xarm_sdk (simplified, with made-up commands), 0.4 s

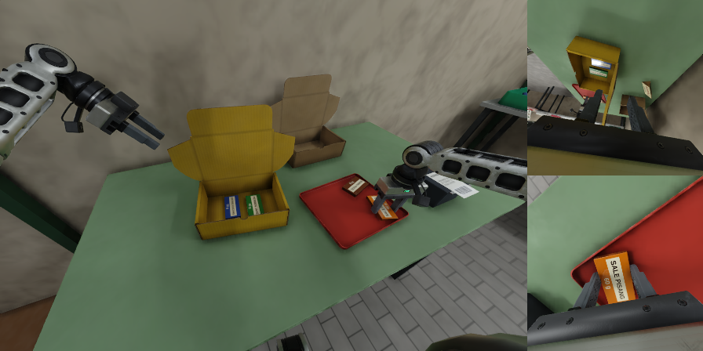R 389 -472 799, 0 -1 -100, 15 99 -1, 52. L 582 175 1020, -4 -61 -79, 100 -1 -4, 44. Base. Head -12 41. Camera 122 -17 1252, 74 -16 -66, -21 -98 0
right.set_servo_cartesian([389.4, -471.8, 798.8, -179.7, -0.2, 171.2])
right.set_gripper_position(401)
left.set_servo_cartesian([582.2, 174.5, 1019.8, -177.5, 37.7, 90.7])
left.set_gripper_position(342)
base.move(0.0, 0.0, 0.0)
head.move(-11.9, 41.3)

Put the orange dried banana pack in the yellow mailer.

right.set_servo_cartesian([389.3, -470.2, 819.2, -179.7, -0.2, 170.8])
right.set_gripper_position(375)
base.move(0.0, -0.1, 0.0)
head.move(-12.1, 41.3)
